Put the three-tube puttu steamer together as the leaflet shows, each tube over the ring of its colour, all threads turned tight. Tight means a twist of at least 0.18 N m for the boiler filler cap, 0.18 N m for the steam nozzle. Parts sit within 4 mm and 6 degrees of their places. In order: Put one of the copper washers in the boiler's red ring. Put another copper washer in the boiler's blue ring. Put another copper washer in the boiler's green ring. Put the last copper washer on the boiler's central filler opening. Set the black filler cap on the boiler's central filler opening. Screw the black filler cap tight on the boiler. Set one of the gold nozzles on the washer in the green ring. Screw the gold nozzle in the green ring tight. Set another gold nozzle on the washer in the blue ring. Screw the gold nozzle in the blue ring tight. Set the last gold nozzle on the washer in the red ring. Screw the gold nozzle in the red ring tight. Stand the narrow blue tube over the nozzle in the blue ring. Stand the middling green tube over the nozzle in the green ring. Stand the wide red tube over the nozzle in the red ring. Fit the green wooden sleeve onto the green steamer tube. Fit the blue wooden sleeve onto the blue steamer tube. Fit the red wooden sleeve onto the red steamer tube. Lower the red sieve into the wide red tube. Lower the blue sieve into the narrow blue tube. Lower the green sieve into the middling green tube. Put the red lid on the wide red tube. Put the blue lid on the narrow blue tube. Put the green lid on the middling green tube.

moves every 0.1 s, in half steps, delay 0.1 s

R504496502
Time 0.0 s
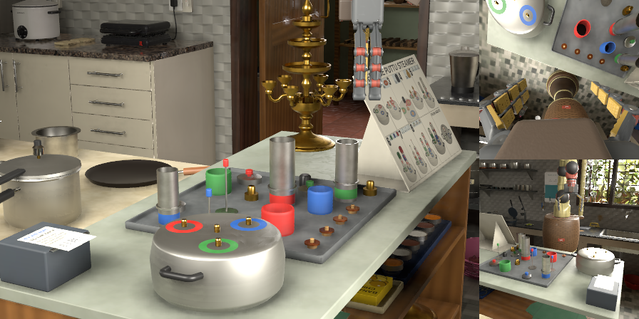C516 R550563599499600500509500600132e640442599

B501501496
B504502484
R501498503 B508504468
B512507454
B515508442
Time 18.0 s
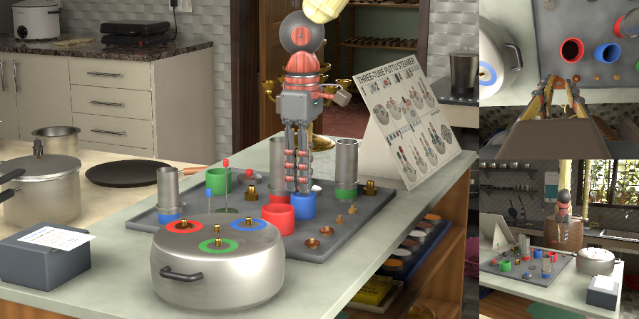C516 R522607612500600501544499590027e592460604

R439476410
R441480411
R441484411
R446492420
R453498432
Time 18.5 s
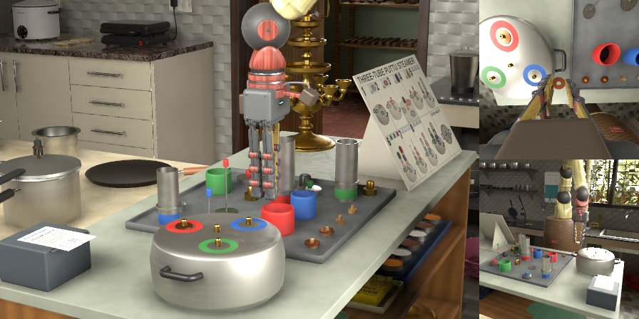C516 R505602588500600501544499590027e584464593

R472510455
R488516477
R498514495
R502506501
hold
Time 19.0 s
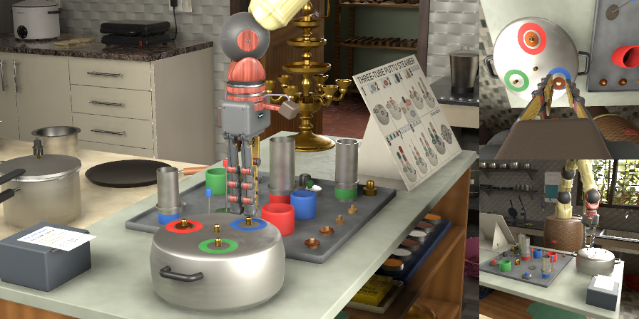C516 R498605577500600500544500590027e578470588

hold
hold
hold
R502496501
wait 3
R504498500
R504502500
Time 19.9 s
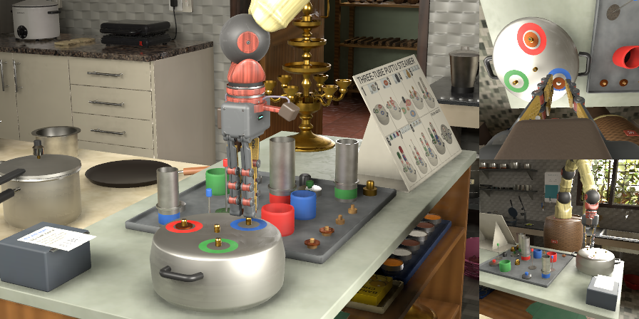C516 R498606577500600500544500590027e578470587

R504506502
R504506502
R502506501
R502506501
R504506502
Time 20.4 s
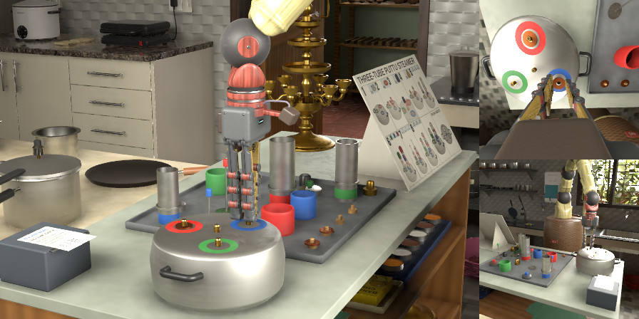C516 R498608577500600500544500590027e577471587

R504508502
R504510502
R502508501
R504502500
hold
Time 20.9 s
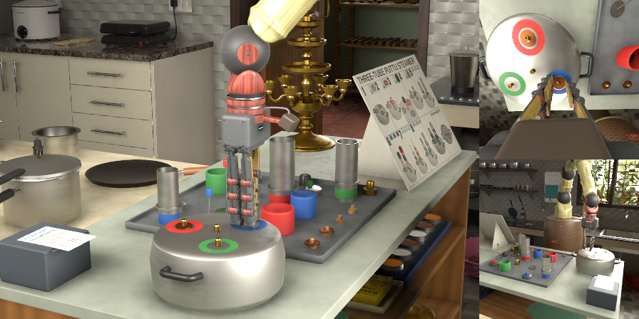C516 R498611577500600500544500590027e576472587

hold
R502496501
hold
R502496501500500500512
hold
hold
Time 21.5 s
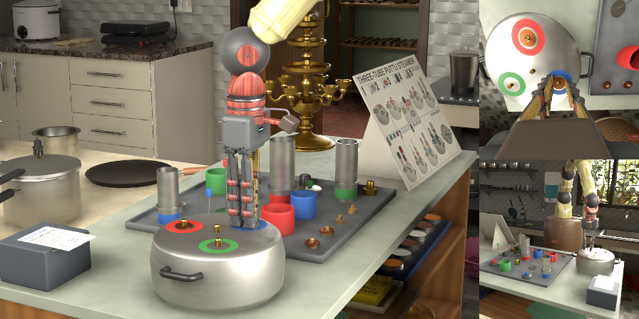C516 R498611577500600500544500590027e576472587

hold
hold
hold
hold
hold
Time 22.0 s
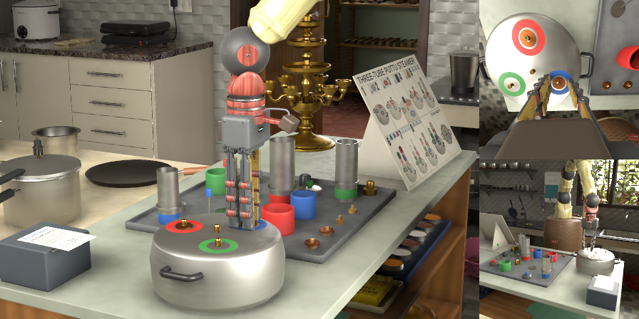C516 R498611577500600500544500590039e576472587

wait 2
R504478502500500500505
R507462505
R525454524
R546462544
R562478564
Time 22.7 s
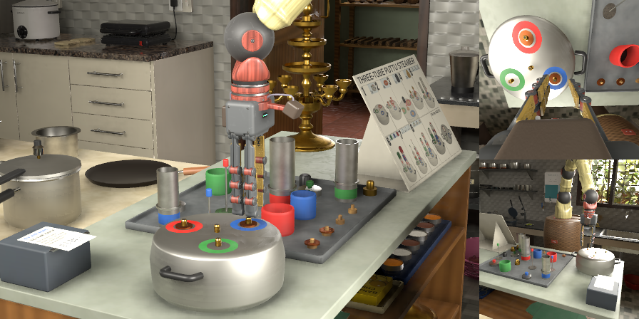C516 R501604580500600500544500590044e580468589

R573500573
R576518577
R572526575
R569538572
R566548564
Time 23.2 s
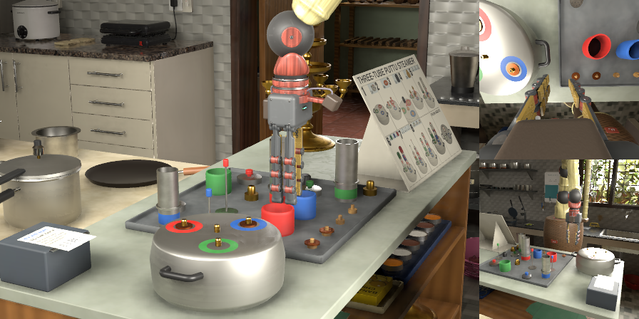C516 R519608600500600500544501590044e589462598

R551556548
R534558532
R519550517
R508534506
R504516502
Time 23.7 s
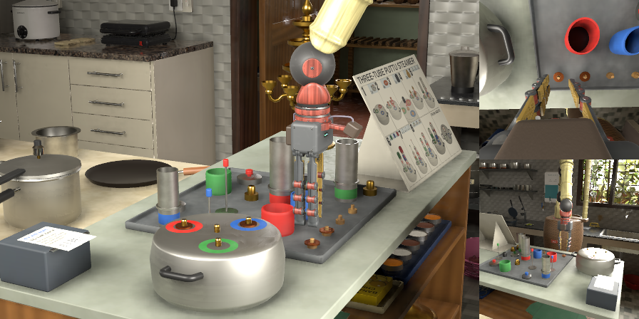C516 R528622610500600500544500590044e587466604

R504506500
hold
hold
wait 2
R502498501
hold
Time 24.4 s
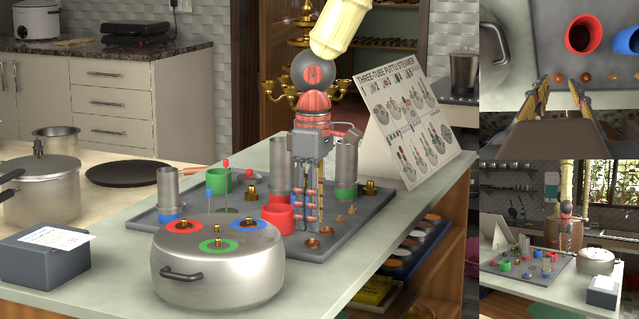C516 R528624609500600500544500590044e585468604

hold
hold
R502514501
R503532499
R503540499
R500532500499500502500
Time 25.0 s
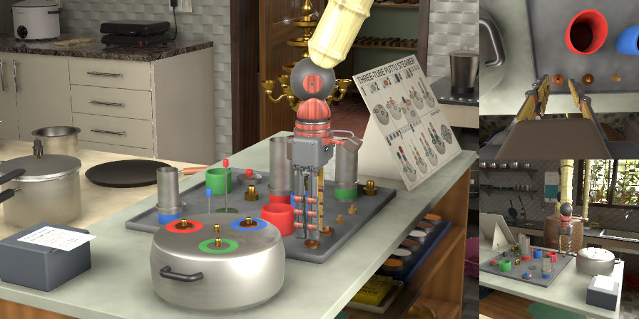C516 R528629609500600500544500590044e583471604

R502516501
R504502500
hold
R504496500500500500475
hold
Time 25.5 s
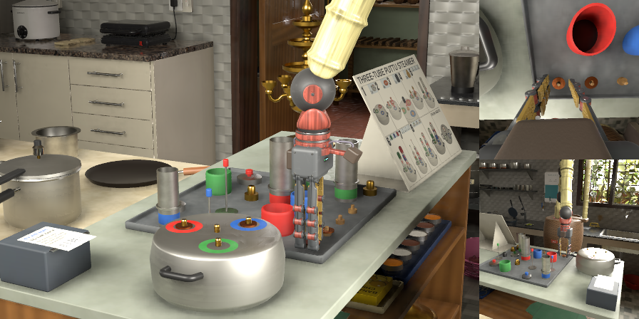C516 R528633609500600500544500590044e580473604

hold
hold
hold
hold
hold
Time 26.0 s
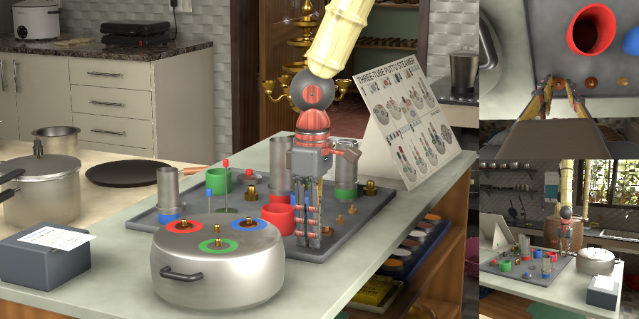C516 R528633609500600500544500590028e580474604

hold
hold
hold
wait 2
R502478501
R500456500
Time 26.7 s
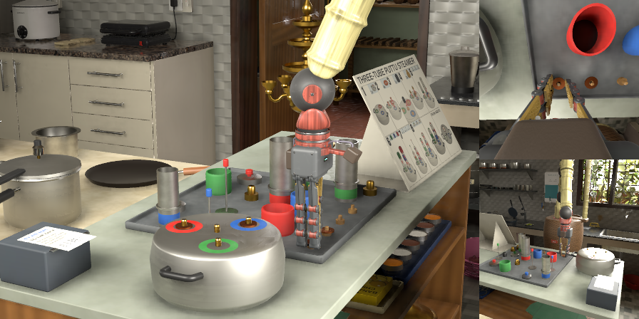C516 R528633609500600500544500590027e580474604

R493430491
R486416477
R467414455
R454426436
R441442424
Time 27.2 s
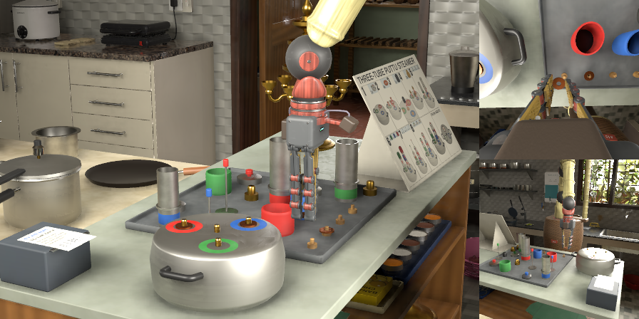C516 R524616604499600500544500590027e588464601

R437454420
R438462418
R438466416
R439472415
R437476414
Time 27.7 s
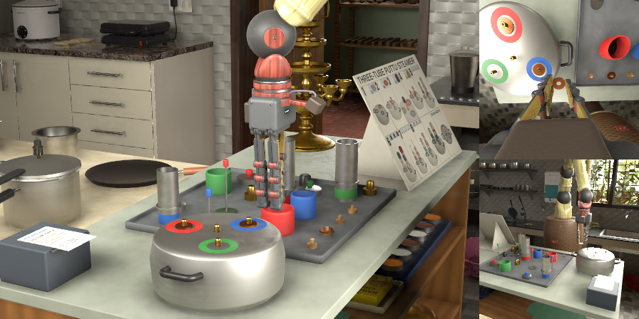C516 R507604582501600500544499590027e585465590

R434482412
R435486413
R443496421
R453504434
R471514457
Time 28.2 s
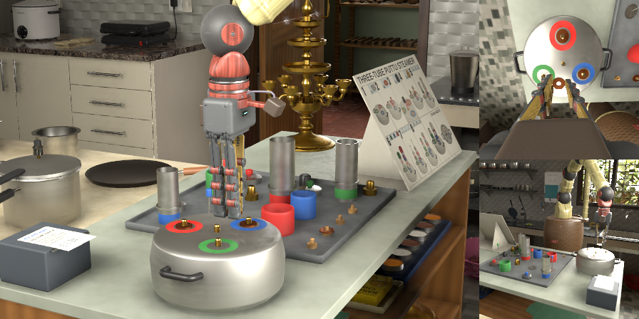C516 R490601559501600500544499590027e575473579

R485518478
R498516495
R502508501
hold
hold
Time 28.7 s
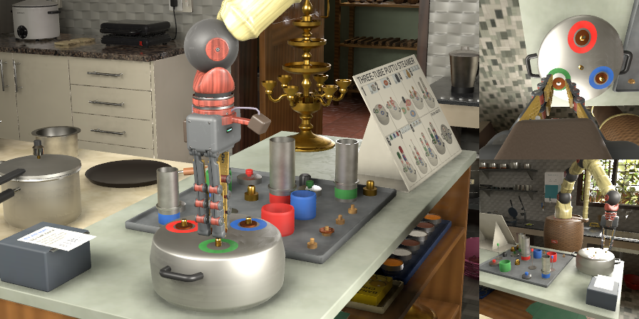C516 R485605552500600500544500590027e571479575

hold
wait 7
R504498500
R504502500
R504504500
R504506500
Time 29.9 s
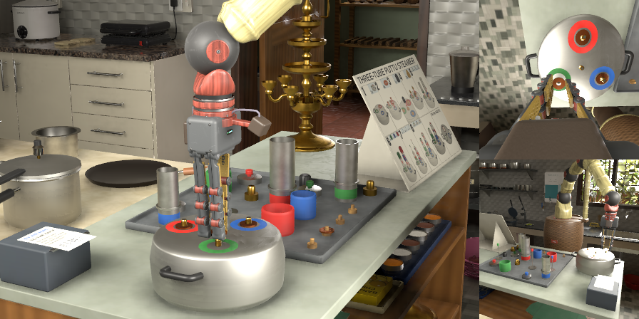C516 R485606552500600500544500590027e570479575

R504506500
R504506502
R504506502
R504506502
R504506502
